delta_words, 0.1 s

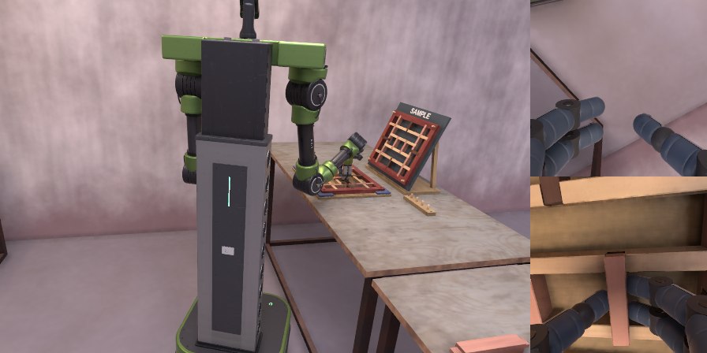R 425 651 1809, -2 99 13, 23 13 -96, 9, tips 0 -13 144, 12 13 146, -12 12 146. L -268 602 1897, 0 99 15, -89 -7 45, 23, tips 0 21 145, 12 -20 147, -12 -19 146. Base. Camera 677, 2 34 94, 100 -5 0

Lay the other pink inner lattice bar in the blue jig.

R down 5 away 2 tipnear 4 tipright 1 close 9t500511496i500489495m500488495 L right 0t500500500i500501500m500500500 B500500500
